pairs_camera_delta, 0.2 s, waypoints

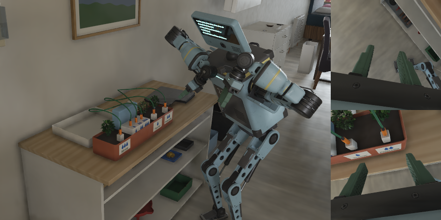R 102 -85 1933, -60 55 58, 50 -31 81, 70. L 250 -35 1534, -42 84 34, -8 -41 91, 43. Base. Camera 905, 5 -92 -40

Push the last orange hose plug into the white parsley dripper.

R: position x=+2 y=-2 z=-3 | L: position x=+0 y=+0 z=+0 | base forward=+0 left=+0 turn_left=+0.0
